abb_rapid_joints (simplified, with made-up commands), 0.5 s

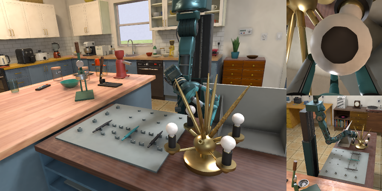R joints -4 10 118 42 -77 -140, 453 230 184, -8 87 -48, -99 -4 10, 5, tips 0 -6 148, 16 9 153, -6 4 148. Torso joints 743. Base. Camera 1201 335 481, -82 -48 -31, -49 87 -6
MoveAbsJ [-4.5,10.1,117.9,41.5,-76.7,-140.3], v10, fine, tool0;
g_MoveTo 4.6;
Set_thumb [0.0,-5.9,147.8];
Set_index [16.0,9.2,152.8];
Set_middle [-6.4,3.7,147.6];
Set_torso [743.2];
Set_base [0.0,0.0,0.0];

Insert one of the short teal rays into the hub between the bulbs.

MoveAbsJ [-4.1,11.1,115.1,42.4,-75.7,-142.0], v30, fine, tool0;
g_MoveTo 29.7;
Set_thumb [0.0,16.0,131.0];
Set_index [-25.0,-14.8,115.8];
Set_middle [21.5,-12.2,120.8];
